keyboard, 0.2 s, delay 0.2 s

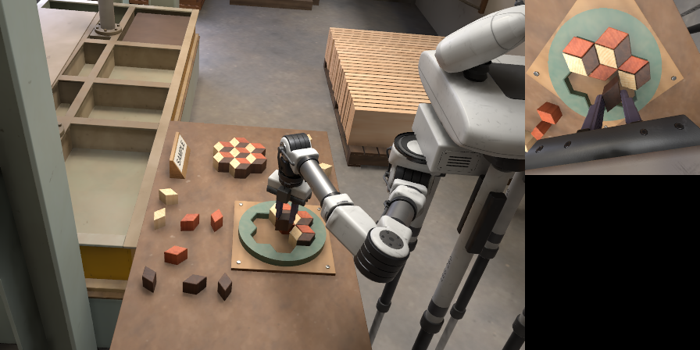R 143 919 1062, 0 100 -1, 87 -1 -49, 30. Base. Camera 1020, 5 59 80, 100 -9 0

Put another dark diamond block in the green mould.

> f4 x30
